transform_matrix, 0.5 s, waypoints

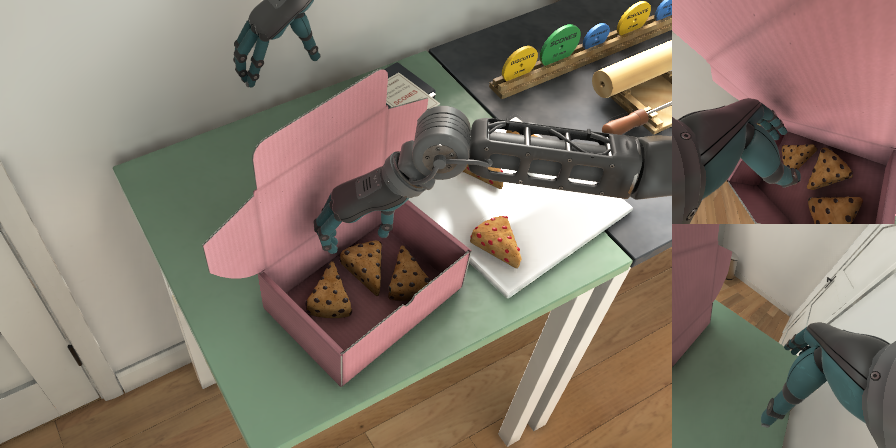R 584 -209 247, 0 0 -100, 100 0 0, 96, tips 15 -12 123, 21 106 124, 4 106 125, -13 107 122. L 607 68 143, 0 1 -100, -90 44 1, 61, tips 15 -9 124, 21 -85 126, 4 -84 125, -13 -85 122. Base. Camera 958 635 1009, -30 -54 -79, -87 49 -1
right matrix: 0.000 1.000 -0.001 0.584 1.000 0.000 0.001 -0.209 0.001 -0.001 -1.000 0.247; gripper: 0.096; thumb: 0.015 -0.012 0.123; index: 0.021 0.106 0.124; middle: 0.004 0.106 0.125; ring: -0.013 0.107 0.122
left matrix: -0.436 -0.900 -0.004 0.607 -0.900 0.436 0.006 0.068 -0.004 0.006 -1.000 0.143; gripper: 0.061; thumb: 0.015 -0.009 0.124; index: 0.021 -0.085 0.126; middle: 0.004 -0.084 0.125; ring: -0.013 -0.085 0.122
base: 0.000 0.000 0.000

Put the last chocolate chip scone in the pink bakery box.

right matrix: 0.000 1.000 0.000 0.585 1.000 0.000 0.000 -0.209 0.000 0.000 -1.000 0.247
left matrix: -0.133 -0.991 -0.010 0.420 -0.991 0.133 0.007 0.036 -0.005 0.011 -1.000 0.130; thumb: 0.015 -0.008 0.124
